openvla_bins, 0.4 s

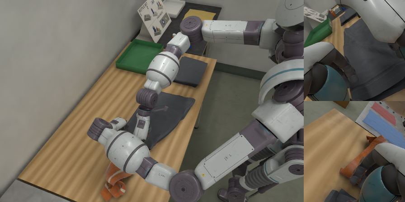R -44 222 1317, 1 69 72, -36 68 -64, 36, tips 22 30 154, 30 86 154, 6 86 154. L -160 187 1351, 4 64 77, -36 73 -59, 36, tips 22 -30 153, 29 -86 154, 6 -86 155. Base. Camera 1136, 0 -71 -70

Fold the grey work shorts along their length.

128 136 138 128 128 128 78 128 128 128 128 128 128 128 128 128 128 137 137 128 128 128 78 128 128 128 128 128 128 128 128 128 128 128 128
